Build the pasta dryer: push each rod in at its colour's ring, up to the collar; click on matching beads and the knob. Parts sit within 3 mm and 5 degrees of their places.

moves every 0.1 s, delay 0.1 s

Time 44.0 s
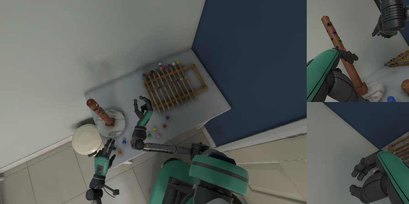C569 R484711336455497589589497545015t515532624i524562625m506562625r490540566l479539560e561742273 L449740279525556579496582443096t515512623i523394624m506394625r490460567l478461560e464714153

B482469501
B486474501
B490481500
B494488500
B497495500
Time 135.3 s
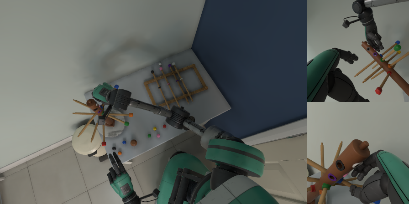C569 R444690326486599508419484556015t515531624i524562625m506562625r490540566l479539559e529708308 L460704259449546572512587453096t515512623i523394624m506394625r490460566l478461560e502727132

Re493505486
hold
hold
R516482494502494507500
R531466488503487515500
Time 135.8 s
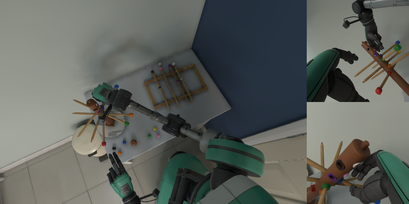C569 R444690326486599509419484556015t515531624i524562625m506562625r490540566l479539559e525711301 L460704259449546572512587453096t515512623i523394624m506394625r490460566l478461560e502727132

R537458487503484520500
R533457488503484521500
R528456490503486523500
R524457492503488524500
R522456497502491525500
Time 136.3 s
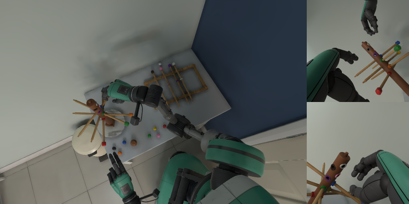C569 R458670320452587507419452533015t515531624i524562625m506562625r490540566l479539559e531717302 L460704259449546572512587453096t515512623i523394624m506394625r490460566l478461560e502727132

R520456501501493525500e507505502
R517457507499497526500e507505501
R516459512498500526500e504506497
R515461519497504526500e508507499
R514464525496508525500e506507498
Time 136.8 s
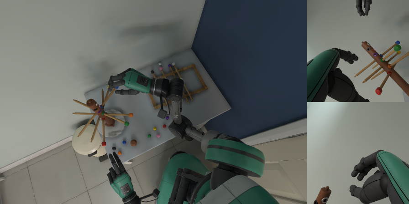C569 R467646321417556503446420526015t515531624i524562625m506562625r490540566l479539559e534720301 L460704259449546572512587453096t515512623i523394624m506394625r490460566l478461560e502727132

R515468532495512524500e506506498
R515474537494515522500e505506497
R516480543492517519500e505505498
R517487546491519516500e502503497
R517495548490521513500e502503498
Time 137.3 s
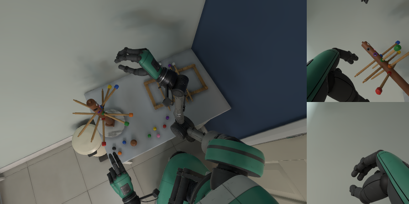C569 R475629339404520519489409541016t515531624i524562625m506562625r490540566l479539559e537723301 L460704259449546572512587453096t515512623i523394624m506394625r490460566l478461560e502727132

R517501548489521510500e501502499
R518507548489521508500e499501498
R518512548489522505500e498500498
R518518546488522503500e500500500
R519522544488521501500e498499499
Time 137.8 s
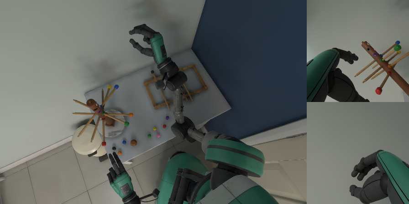C569 R484629363413510548520418554016t515531624i524562625m506562625r490540566l479539559e538724300 L460704259449546572512587453096t515512623i523394624m506394625r490460566l478461560e502727132

R518528542488520500500e499500499
R518531539487520499500e500500500
R518534536487520497500e499500499
R519536533487519496500e501500501
R518539530487519495500e504501503
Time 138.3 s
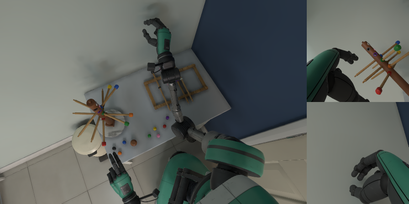C569 R496645388438525574544432559016t515531624i524562625m506562625r490540566l479539559e538724300 L460704259449546572512587453096t515512623i523394624m506394625r490460566l478461560e502727132

R518541528487518495500e501500501
R518543524487518495500e497500497
R517544521487517494500e496500496
R517546517486517494500e497499497
R516547514486516494500e502500502
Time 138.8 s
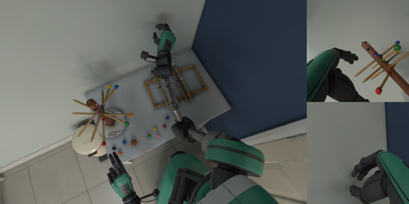C569 R507668402467547582557442557016t515531624i524562625m506562625r490540566l479539559e538724300 L460704259449546572512587453096t515512623i523394624m506394625r490460566l478461560e502727132

R516548511486516493500e504501503
R516550508486516493500e505501505
R515550504485516494500e503500503
R515550501485516494500
R515549497485516494500
